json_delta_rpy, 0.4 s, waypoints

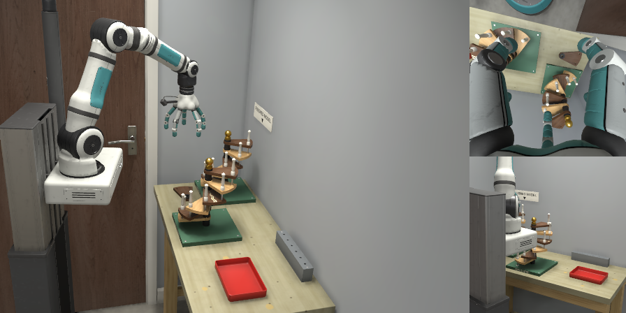R 400 380 371, 0 0 -100, 51 86 0, 146, tips 0 -81 147, 77 -25 147, 47 65 147, -47 65 147, -77 -25 147. Base. Camera 409 -1472 1017, 10 92 -38, 99 -8 7

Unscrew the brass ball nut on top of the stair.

{"arm": {"position": {"x": 20.3, "y": -32.6, "z": -5.2}, "rotation": {"roll": -0.1, "pitch": 0.1, "yaw": -39.0}, "grip": 0.74, "thumb": {"thumb_x": 0.0, "thumb_y": 11.5, "thumb_z": 0.1}, "index": {"index_x": -15.6, "index_y": 4.9, "index_z": 0.0}, "middle": {"middle_x": -9.6, "middle_y": -13.9, "middle_z": 0.0}, "ring": {"ring_x": 9.6, "ring_y": -13.9, "ring_z": 0.0}, "little": {"little_x": 15.6, "little_y": 4.9, "little_z": 0.0}}, "base": {"forward": -0.1, "left": -0.3, "turn_left": 0.0}}
